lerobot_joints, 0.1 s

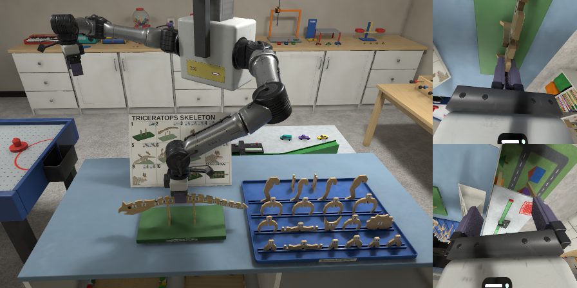R joints 106 68 -90 108 -80 102 -116, 463 -388 420, 0 0 -100, -40 -91 0, 94. L joints 86 38 -112 83 90 -65 -6, 580 252 132, 0 -1 -100, 79 62 0, 6. Torso joints 454. Base. Camera 1126 765 813, -70 -47 -53, -56 83 0
{"right_j1.pos": 105.6, "right_j2.pos": 68.3, "right_j3.pos": -89.6, "right_j4.pos": 107.6, "right_j5.pos": -79.8, "right_j6.pos": 102.2, "right_j7.pos": -115.7, "right_grip.pos": 100, "left_j1.pos": 86.5, "left_j2.pos": 38.2, "left_j3.pos": -112.5, "left_j4.pos": 83.3, "left_j5.pos": 90.2, "left_j6.pos": -64.9, "left_j7.pos": -6.4, "left_grip.pos": 6, "t1.pos": 454.3, "forward.pos": 0.0, "left.pos": 0.0, "turn_left.pos": 0.0}

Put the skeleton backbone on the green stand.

{"right_j1.pos": 105.6, "right_j2.pos": 68.3, "right_j3.pos": -89.6, "right_j4.pos": 107.6, "right_j5.pos": -79.8, "right_j6.pos": 102.2, "right_j7.pos": -115.7, "right_grip.pos": 100, "left_j1.pos": 86.2, "left_j2.pos": 38.0, "left_j3.pos": -112.5, "left_j4.pos": 83.1, "left_j5.pos": 90.0, "left_j6.pos": -64.7, "left_j7.pos": -6.2, "left_grip.pos": 0, "t1.pos": 454.4, "forward.pos": 0.1, "left.pos": -0.1, "turn_left.pos": 0.0}
